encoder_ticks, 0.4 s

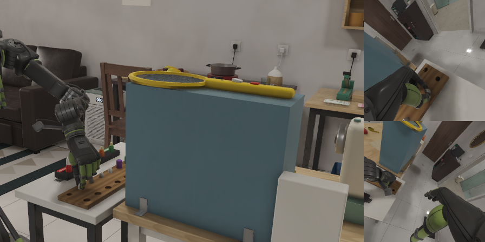R joints 89 36 -62 113 -116 104 -114, 482 -125 287, 0 0 -100, 100 0 0, 96, tips 15 -12 123, 21 106 124, 4 106 125, -13 107 122, -28 104 102. L joints 57 18 -59 76 34 -67 35, 618 58 31, 1 -1 -100, -97 24 -1, 2, tips 15 -34 125, 16 -57 126, 7 -43 71, -9 -40 63, -21 -39 57. Torso joints 341. Base. Camera 1472 -646 538, -55 79 -27, 81 58 4
3064,2462,1342,3334,723,3230,749,96,15,-12,123,21,106,124,4,106,125,-13,107,122,-28,104,102,2701,2251,1376,2910,2436,1283,2450,2,15,-34,125,16,-57,126,7,-43,71,-9,-40,63,-21,-39,57,341,0,0,2048

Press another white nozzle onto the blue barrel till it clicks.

3064,2462,1342,3334,723,3230,749,96,15,-12,123,21,106,124,4,106,125,-13,107,122,-28,104,102,2708,2253,1381,2918,2442,1270,2449,0,15,-43,122,17,-48,123,7,-43,66,-9,-40,59,-21,-40,54,340,0,0,2048
